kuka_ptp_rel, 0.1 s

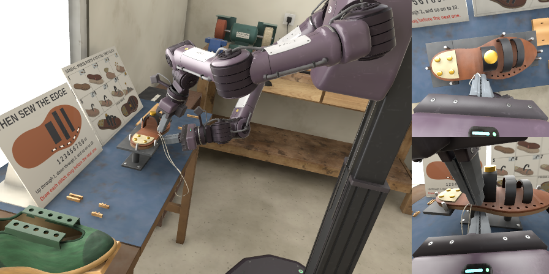R joints 46 10 -118 66 51 -45 -110, 567 37 84, 94 20 -29, 21 -98 0, 1. L joints 64 20 -81 75 -67 -34 -58, 567 41 135, 30 -6 -95, -21 -98 0, 1. Torso joints 861. Base. Camera 269 1064 646, 13 -89 -44, -97 -21 14

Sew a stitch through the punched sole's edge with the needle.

R: GRIP(0.0)
L: PTP_REL {A1 0.07, A2 -0.23, A3 -0.07, A4 -0.16, A5 -0.18, A6 -0.16, A7 0.11}
L: GRIP(11.3)
